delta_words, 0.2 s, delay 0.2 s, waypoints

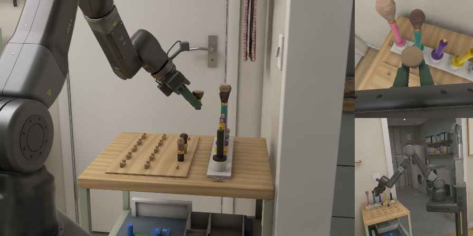R 51 270 1198, 65 73 21, 30 0 -95, 17. Base. Camera 416, 0 25 97, 100 0 0

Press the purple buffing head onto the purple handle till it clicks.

R right 15 up 17 near 59 cw 4 close 17 B500500500
